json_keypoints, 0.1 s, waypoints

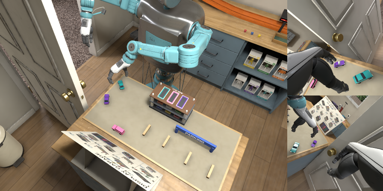R 472 -250 1111, 0 0 -100, 90 43 0, 10, tips 15 29 124, 15 65 125, 7 43 74. L 494 -21 993, -1 1 -100, -91 41 1, 79, tips 16 2 124, 21 -92 125, 4 -91 125. Base. Camera 1044 565 1910, -48 -35 -81, -62 79 2
{"right": {"points": [472.5, -249.4, 1231.0, 458.8, -256.1, 1111.0, 486.2, -242.9, 1111.0], "thumb": [15.1, 28.6, 124.3], "index": [15.0, 64.7, 125.4], "middle": [6.5, 43.3, 73.9]}, "left": {"points": [494.6, -21.2, 1113.4, 448.6, -0.4, 993.8, 538.7, -40.6, 992.9], "thumb": [15.5, 2.1, 124.2], "index": [20.9, -92.2, 125.4], "middle": [3.8, -91.0, 124.9]}, "base": [0.0, 0.0, 0.000]}

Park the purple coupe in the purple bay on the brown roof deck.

{"right": {"points": [473.2, -248.9, 1231.1, 459.0, -255.8, 1111.1, 487.0, -242.3, 1111.1], "thumb": [15.0, 28.7, 124.0], "index": [15.6, 64.3, 125.4], "middle": [6.4, 43.5, 73.5]}, "left": {"points": [576.6, -37.6, 1058.4, 553.7, -14.6, 938.2, 600.4, -61.2, 938.5], "thumb": [15.4, -14.6, 124.4], "index": [20.9, -74.1, 125.3], "middle": [3.8, -73.2, 124.9]}, "base": [-0.1, -0.6, 0.000]}
